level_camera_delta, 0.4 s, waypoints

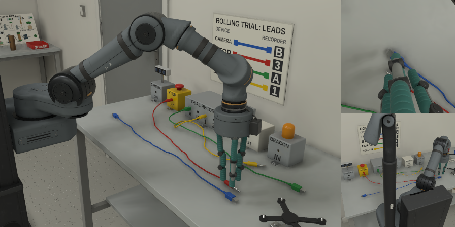R 168 537 868, 2 100 -5, -89 0 -46, 32. Base. Camera 604, 0 37 93, 100 0 0

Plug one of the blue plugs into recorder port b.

R490551509500501500500 B500500500
